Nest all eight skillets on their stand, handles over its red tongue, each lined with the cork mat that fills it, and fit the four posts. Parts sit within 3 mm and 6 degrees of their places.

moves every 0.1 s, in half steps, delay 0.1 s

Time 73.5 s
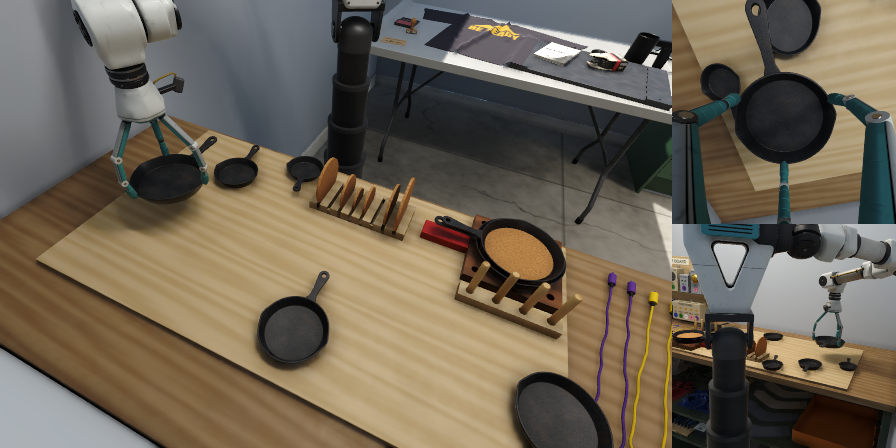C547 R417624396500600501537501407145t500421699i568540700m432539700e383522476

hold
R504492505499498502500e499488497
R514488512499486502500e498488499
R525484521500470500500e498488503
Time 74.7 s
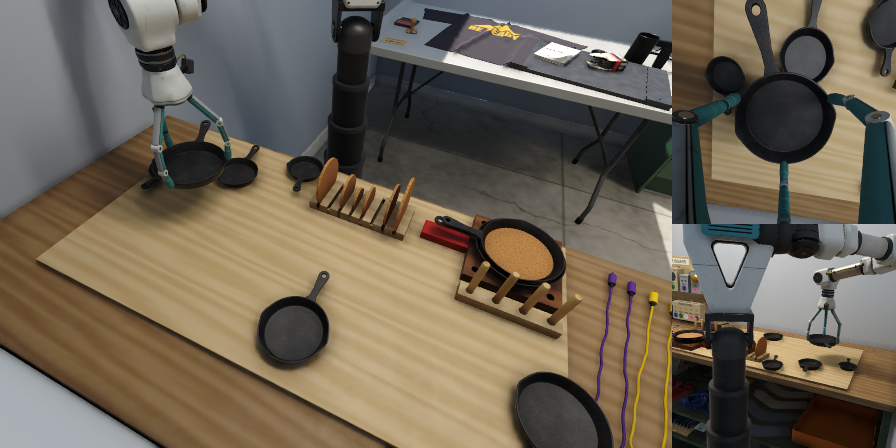C547 R429619404500600500578500438145t500421699i568540700m432539700e382518479

R542480532500448500500t501523503i473481502
R542480532501448498500
R541478534501450498500
R541478534500450500500
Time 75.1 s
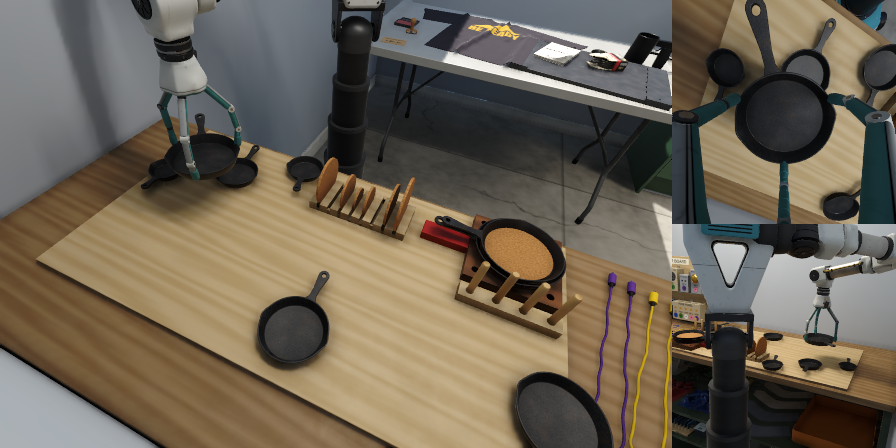C547 R435617409500600500593500463145t500421700i568540700m432539700e382518479

R541478534500448500500
R543478533500448500500
R542478532500448500500t501523502m525485502
R542478532502448501500
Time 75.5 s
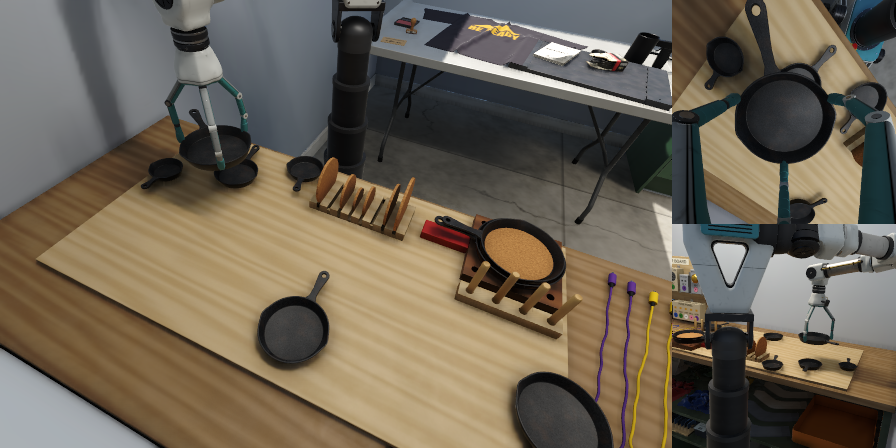C547 R442614414500600500600500491145t500421700i568540700m432539700e382518479

R541480534502448501500
R542480532500450500500t501523502m525484502
R542478532500450500500t501523502
R542478532500450500500t501523502
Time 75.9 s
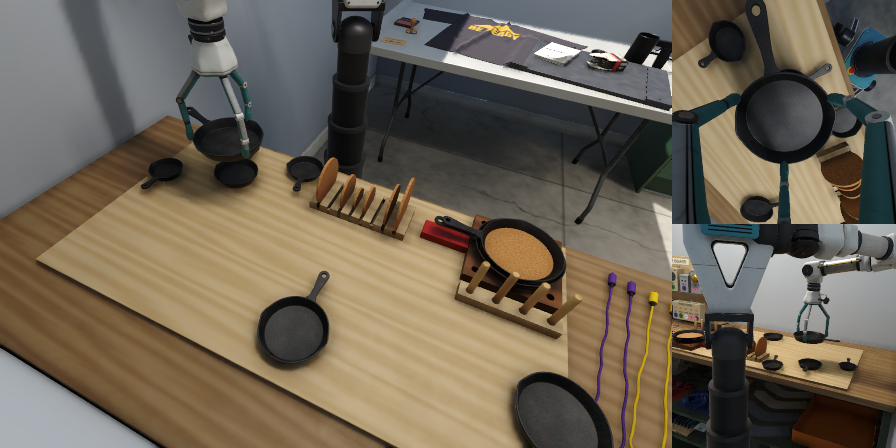C547 R448612419500600500598500520145t500421700i568540700m432540700e382518479

R541478534500448500500t501523502
R540480531500450500500t501523502
R534482526500458500500t501523502
R526486519502468501500t501523502e502512501
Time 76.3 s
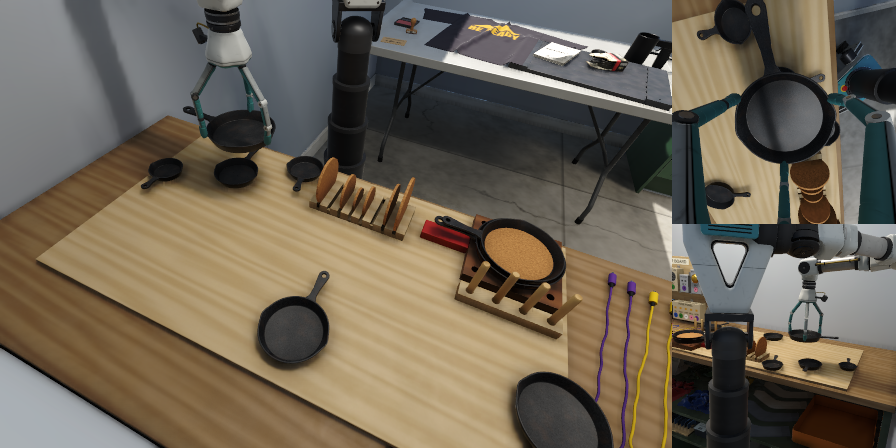C547 R454609424500600500588500547145t500421700i568540700m432540700e382519477

R517490511502480501500t501523502e501518503
Rt501523502e500514504
R506494506t502523502
Rt502523502
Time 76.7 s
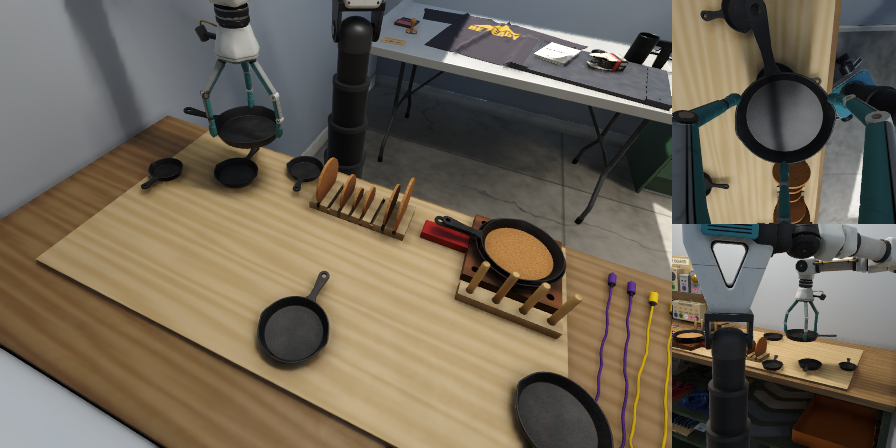C547 R457608425500600501582500557145t500421700i568540700m432540700e383522477

Rt502523502
Rt502523502
Rt502523502
Rt502523502 B502503500
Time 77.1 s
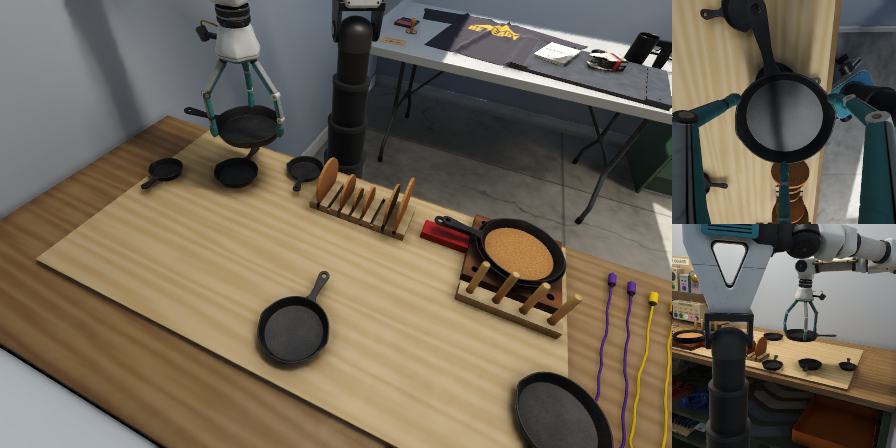C547 R457608425500600501582500557145t500421700i568540700m432540700e383522477

Rt502523502m524484502 B505508500
Rt502523502 B510515500
Rt502523502 B514521500
Rt502523502 B517527500
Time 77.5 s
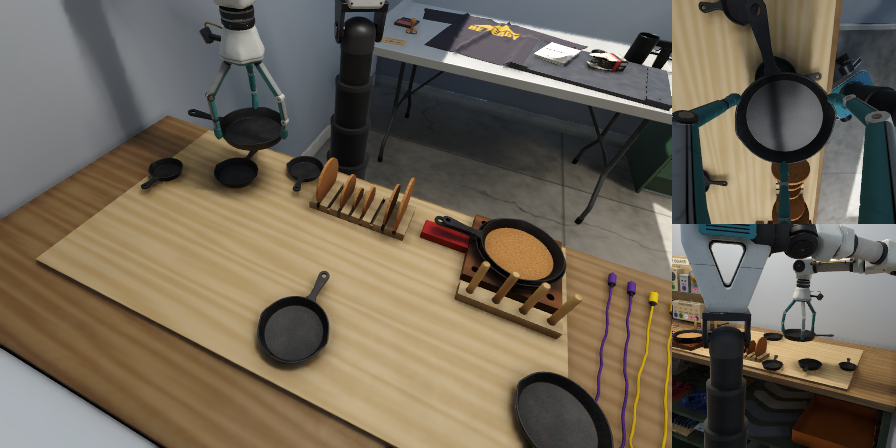C547 R464608422500600501582500557145t500421700i568540700m432540700e389523473

Rt502523502 B520533500
Rt502523502 B524538500
Rt502523502 B527542500
Rt502523502 B530546500
